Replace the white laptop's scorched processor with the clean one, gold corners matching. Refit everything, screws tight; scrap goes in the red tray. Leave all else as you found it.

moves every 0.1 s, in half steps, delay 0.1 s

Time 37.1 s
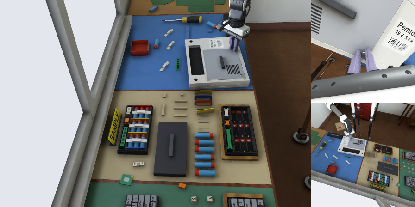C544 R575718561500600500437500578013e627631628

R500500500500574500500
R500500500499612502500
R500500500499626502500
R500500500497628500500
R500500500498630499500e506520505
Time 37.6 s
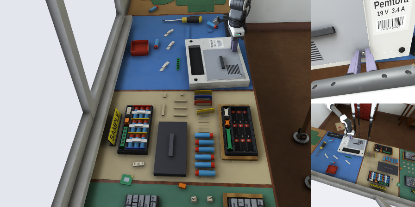C544 R575718561500600500518500598013e628633629

R500500500498630499500
R500500500500630500500
R500500500499630502500
R501500498499628502500e505524504
R500500500497628500500
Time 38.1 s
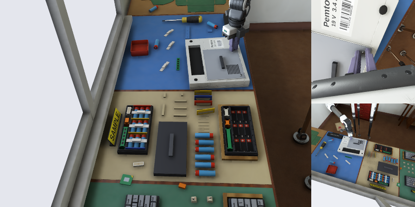C544 R575718562500600500596500527013e629638630

R500500500498630499500
R499500502500630500500
R500500500500630500500e506524502
R500500500500628500500
R500500500498630499500
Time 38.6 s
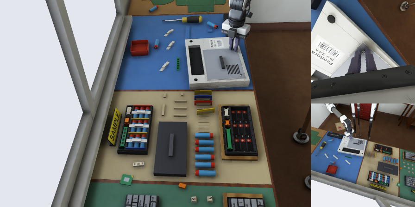C544 R575718562500600500568500426013e630644630

R500502500500628500500e507530501
R500502500500630500500
R501500498500630500500
R500500500500630500500
R502500501500628500500
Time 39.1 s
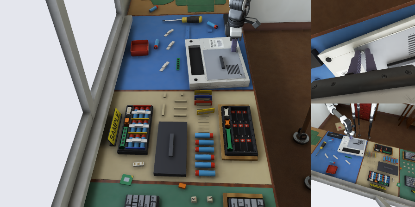C544 R575718561500600500464500407013e632651630

R500500500500628500500
R500500500500630500500e508538497
R500500500500630500500
R502500501500630500500
R500500500500628500500
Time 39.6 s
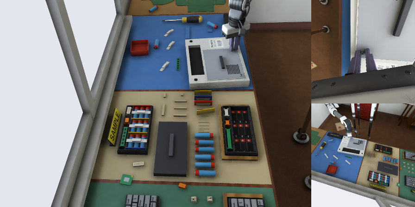C544 R575718562500600500400500490013e634659629

R500500500500602500500
R500502500500556500500
hold
R500500500
hold
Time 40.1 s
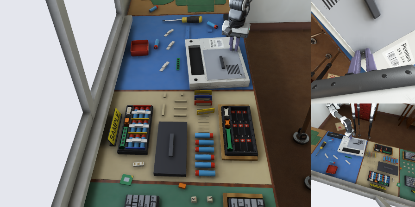C544 R575718562500600500407500536013e635663628

R500500500500500500487
hold
hold
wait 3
R500500500500492500500
R500500500500450500500
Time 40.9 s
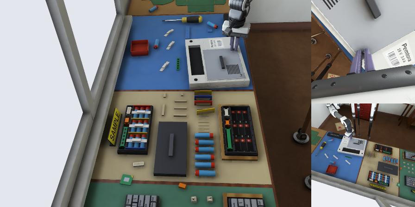C544 R575718562500600500407500536008e635663628

R497500500500404500500e495474506
R497498500500376500500
R497498500502370501500
R497498500500368503500e493464505
R497498500500368503500
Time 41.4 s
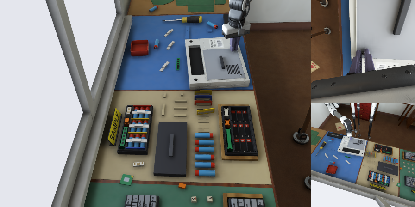C544 R576718562501600500412501452008e633655630

R497498500500368500500
R497498500502370501500e492468501
R497498500502370501500
R496498499500370503500
R496498499499368502500e496472502
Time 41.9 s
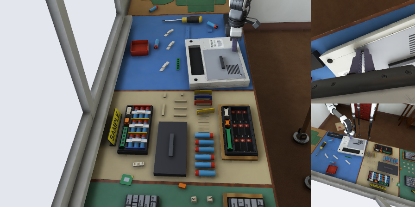C544 R576719562501600500505500400008e631647630

R497498497500368500500
R497498497500368500500
R497498497500370503500e497476500
R497498497499370502500
R497498497499368502500
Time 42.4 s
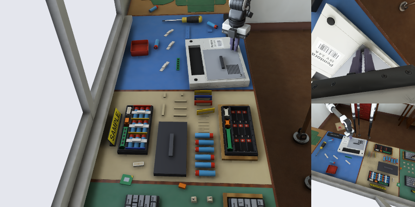C544 R576719562500600500592500460008e630641630

R497498497500368500500e493482499
R497498497500368500500
R497498497500370500500
R497498497499370502500
R497498497499368502500e497484497
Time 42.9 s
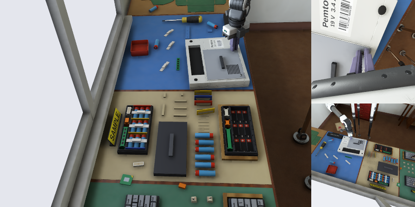C544 R576718562501600500576499565008e628635629

R498498496500368500500
R498498496502368501500
R498498499502370501500e495488496
R498498499500368500500
R498498499500378500500
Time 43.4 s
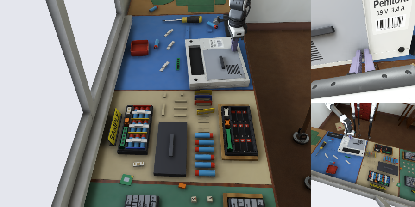C544 R576718562500600501474500597008e628632629

R498498499500418500500
hold
hold
R498498499499500502500
hold
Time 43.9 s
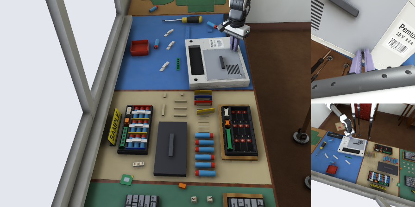C544 R576718562501600500433500574008e627630628

hold
R498498499500502500510
R498498499500502500505
hold
hold
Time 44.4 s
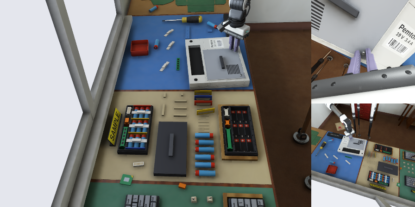C544 R575718562500600500433500574017e627630628

R500500500500526500500
R500500500499574502500
R500500500499614502500
R500500500500630500500e503522503
R500500500498630499500
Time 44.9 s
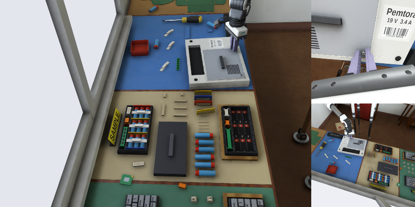C544 R575718562500600500491500600013e628632629

R500502500498630499500
R500500500500630500500
R500500500500630500500
R500500500499630502500e506522505
R500500500499632502500
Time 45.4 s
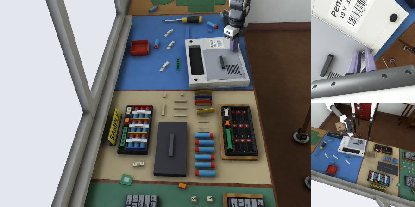C544 R575718562500600500585500552013e629637630

R501500498499632502500
R500502500500630500500
R500500500498630499500
R500500500498630499500
R502500501500632500500
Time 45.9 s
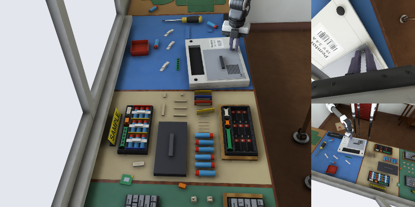C544 R575718561500600500584500446013e630642630

R500500500500632500500e507530501
R500500500499630502500
R500500500499630502500
R500500500500630500500
R500500500500630500500
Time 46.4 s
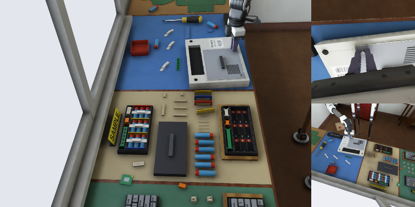C544 R575718561500600500488500401013e632649630

R500502500500630500500
R502500501498632499500
R500500500498632499500
R500500500500630500500e508542497
R500502500500630500500
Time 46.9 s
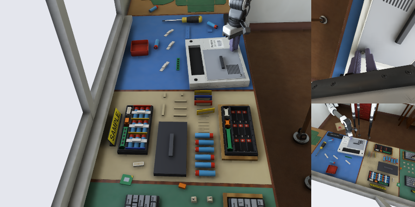C544 R575718562500600500405500468013e634657629

R500502500500630500500
R500498500500604500500
R501500498500556500500
R500500500500518500500
hold
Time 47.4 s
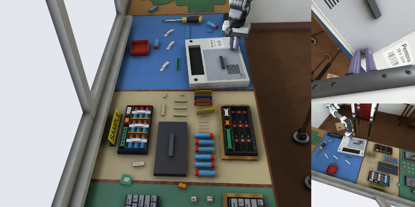C544 R575718561500600500407500536013e635663628

hold
R500500500500498500487
hold
R500500500500500500500
hold
R500500500
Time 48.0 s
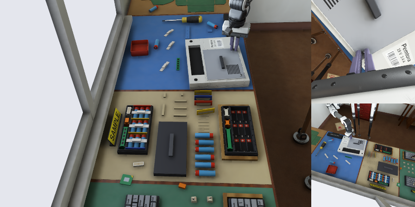C544 R575718562500600500407500536008e635663628

hold
R500500500500492500500
R500500500500450500500
R500500500500404500500
R500500500500376500500
R500500500502370501500
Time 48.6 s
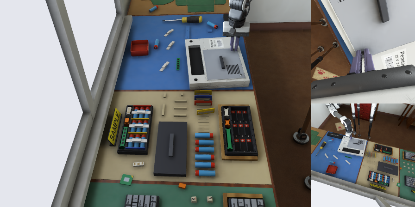C544 R575718562500600500400500494007e634658629

R500500500502370501500e493466505
R500500500502370501500
R497500500500368500500
R497500500500368500500e495470503
R497500500500370500500
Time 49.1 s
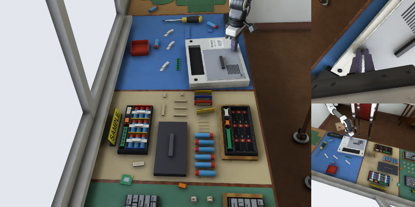C544 R576718562501600500462500408007e632649630

R497500500502370501500
R498500499500370503500e496478499
R498500499500368503500
R497500497500368500500
R497500497500368500500
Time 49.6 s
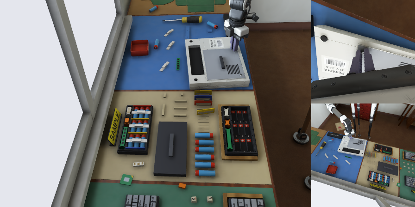C544 R576718562500600500566500425007e630643630

R497500497500370500500e493478499
R498500499499370502500
R498500499500370503500
R498500499502368501500
R498500499502368501500e494484498
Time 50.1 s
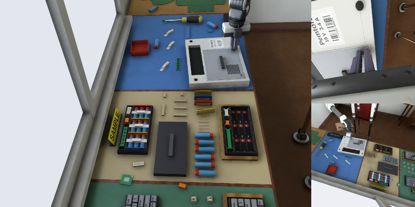C544 R576718562500600500596500527007e629637630

R498500499500370500500
R498500499500370500500
R498500499500370500500e494486495
R498500499500368500500
R498498499500370500500
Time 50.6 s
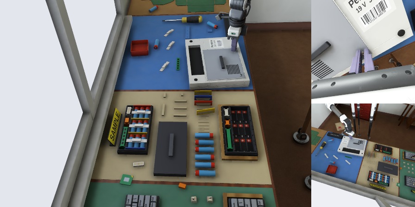C544 R576718562500600500518500598007e628633629

R498498499502370501500e495488496
R498496499502378501500
R498496499500418500500
R498496499500464500500
hold
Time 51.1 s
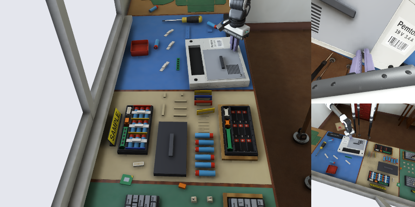C544 R576718562501600500433500574007e627630628

hold
R500500500500500500500
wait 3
R500500500500502500510
R500500500500500500506
R500500500500500500500
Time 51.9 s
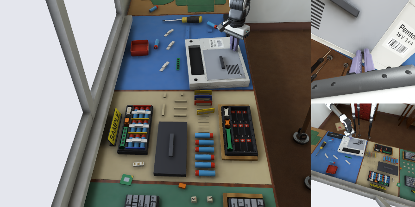C544 R576718562501600500432500573007e627630628

hold
hold
hold
hold
hold
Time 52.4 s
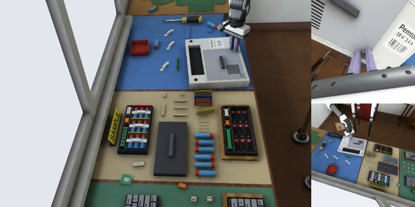C544 R576718562501600500432500573013e627630628

R500500500500504500500
R500498500499542502500
R498496499499588502500
R501496498499620502500
R501498498500630500500
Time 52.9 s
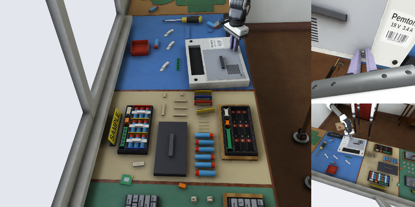C544 R575718562500600500475500597013e628631629

R500500500500632500500
R497500500500632500500e502522501
R500502500498630499500
R502502501497630500500
R500498500499630502500
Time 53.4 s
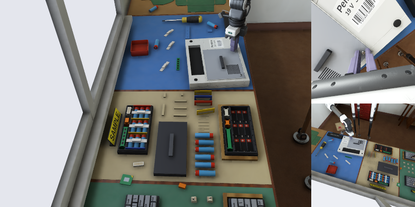C544 R576718562500600500576500565013e629635629

R500500500500632500500
R500502500500632500500e502524501
R500502500500630500500
R500500500499630502500
R500500500499630502500
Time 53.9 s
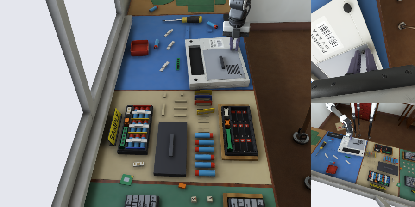C544 R576718562500600500591500460013e630640630

R500500500497632500500
R500500500498632499500
R500502500498632499500e504530498
R500502500500630500500
R500502500500630500500
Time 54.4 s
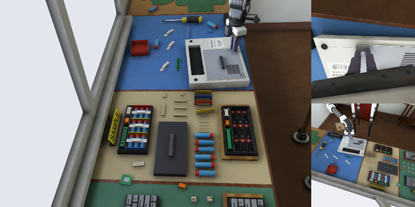C544 R575718562500600500503500400013e631646630

R500500500500630500500
R500500500500630500500
R500500500500630500500
R502500501500632500500
R500500500500632500500
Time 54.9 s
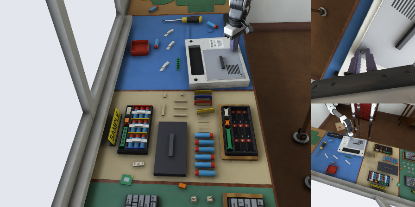C544 R575718562500600500412500453013e633652630

R500500500500630500500
R500502500500628500500e508542497
R502502501499590502500
R501500498500542500500
R500498500500510500500
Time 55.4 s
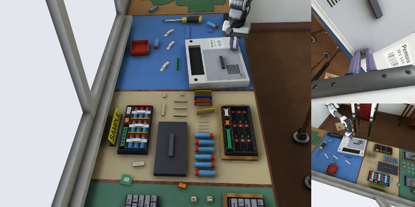C544 R576718562500600500407500536013e634660629

hold
hold
R500500500500498500486
hold
hold
